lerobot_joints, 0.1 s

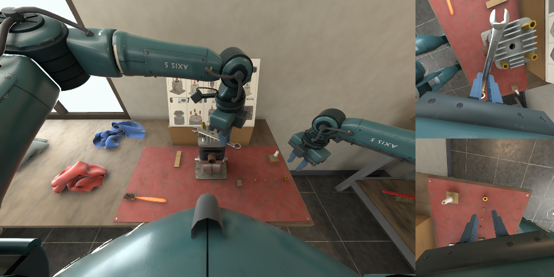R joints 74 69 -88 108 -100 80 -72, 413 -340 137, 0 0 -100, -93 -37 0, 31. L joints 108 6 -100 92 -73 81 141, 402 -53 284, 1 -1 -100, 85 -53 1, 12. Torso joints 449. Base. Head 0 46. Camera 110 0 592, 70 0 -72, 0 -100 0
{"right_j1.pos": 73.6, "right_j2.pos": 69.1, "right_j3.pos": -87.6, "right_j4.pos": 107.9, "right_j5.pos": -99.6, "right_j6.pos": 79.8, "right_j7.pos": -72.0, "right_grip.pos": 28, "left_j1.pos": 108.0, "left_j2.pos": 5.9, "left_j3.pos": -100.3, "left_j4.pos": 92.0, "left_j5.pos": -72.5, "left_j6.pos": 81.0, "left_j7.pos": 141.4, "left_grip.pos": 11, "t1.pos": 449.2, "forward.pos": 0.0, "left.pos": 0.0, "turn_left.pos": 0.0, "pan.pos": -0.1, "tilt.pos": 45.9}

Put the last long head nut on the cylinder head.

{"right_j1.pos": 71.4, "right_j2.pos": 69.7, "right_j3.pos": -88.6, "right_j4.pos": 105.9, "right_j5.pos": -100.9, "right_j6.pos": 76.6, "right_j7.pos": -80.5, "right_grip.pos": 28, "left_j1.pos": 108.1, "left_j2.pos": 5.9, "left_j3.pos": -100.3, "left_j4.pos": 92.0, "left_j5.pos": -72.5, "left_j6.pos": 81.1, "left_j7.pos": 141.3, "left_grip.pos": 0, "t1.pos": 449.2, "forward.pos": 0.2, "left.pos": 0.0, "turn_left.pos": 0.0, "pan.pos": -0.1, "tilt.pos": 45.9}
